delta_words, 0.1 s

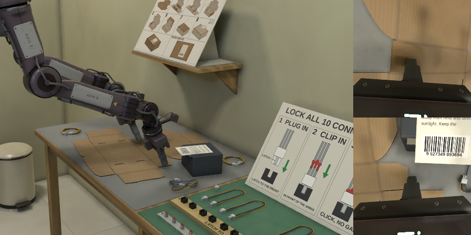R -27 627 1459, 31 94 15, 43 0 -91, 0. L -139 627 1703, 43 90 -8, 41 -28 -87, 0. Base. Camera 1452, 1 30 95, 100 -3 0

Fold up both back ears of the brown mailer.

R right 4 down 8 near 5 L left 2 down 10 near 2 tipleft 1 open 1 B500500500
